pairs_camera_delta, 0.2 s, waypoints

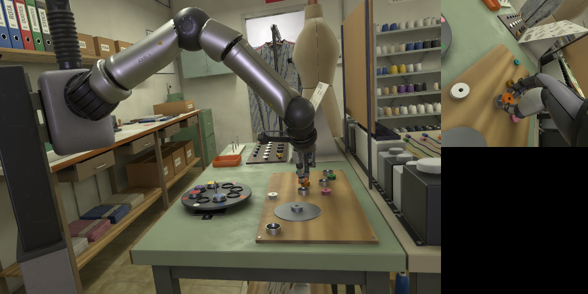R 211 77 812, 11 97 20, 36 -22 90, 18, tips 13 23 104, 21 54 106, 5 54 105, -8 36 47. Base. Camera 304, -11 -97 -20

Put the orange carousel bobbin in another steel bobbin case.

position x=+2 y=+16 z=+3 rotation rx=+0.1 ry=-0.3 rz=-0.2 grip=-15 thumb thumb_x=+1 thumb_y=+13 thumb_z=-4 index index_x=-2 index_y=-7 index_z=-2 middle middle_x=+0 middle_y=-5 middle_z=-2 ring ring_x=+0 ring_y=-1 ring_z=+1 | base forward=+0 left=+0 turn_left=+0.0
